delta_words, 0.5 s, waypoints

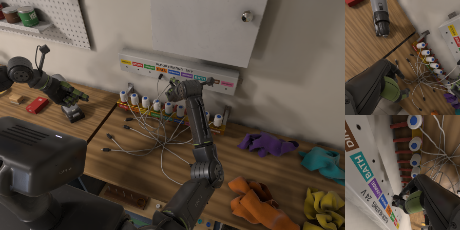R 6 623 800, -43 5 90, 7 100 -2, 1, tips 19 35 125, 16 56 126, 6 45 63, -10 43 56, -22 42 51. L -324 576 645, 89 44 -6, 35 -78 -51, 16, tips 15 -25 125, 15 -68 125, 7 -44 74, -10 -40 66, -21 -39 59. Base. Camera 875, 1 72 70, 100 -1 0

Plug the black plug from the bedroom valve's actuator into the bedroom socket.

R right 1 away 4 cw 1 close 1t498513496i502486495m500500499r500500500l501500500 L right 0 close 1t500500500i500500500m500500500r500500499l500500500 B500500500
